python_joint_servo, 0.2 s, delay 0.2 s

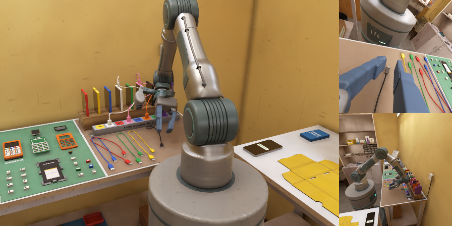R joints -8 46 102 12 87 -7, 377 102 68, -82 9 -56, -3 98 20, 24. Torso joints 171. Base. Camera -764 212 622, 91 -11 -39, -11 -99 3
arm.servo_j([-0.143, 0.809, 1.774, 0.209, 1.512, -0.116])
arm.gripper.move(0.024)
torso.move(0.171)
base.move(0.000, 0.000, 0.000)

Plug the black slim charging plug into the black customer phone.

arm.servo_j([-0.186, 0.956, 1.681, 0.168, 1.652, -0.018])
